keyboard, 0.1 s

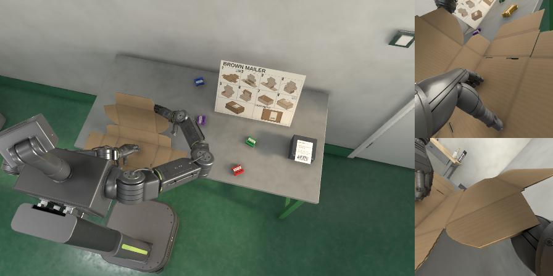R -282 1367 724, -33 93 18, -82 -37 43, 25, tips 46 88 62, 22 121 81, 4 129 86, -15 122 82, -33 101 74. L -431 1443 548, -1 100 -1, -69 -1 -72, 81, tips 13 11 103, 18 -89 104, 3 -90 105, -11 -90 102, -24 -88 86. Base. Camera 2237, -2 91 41, 100 3 0

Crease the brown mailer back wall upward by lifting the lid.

R> a5 r3 s16 k1 q2 l2
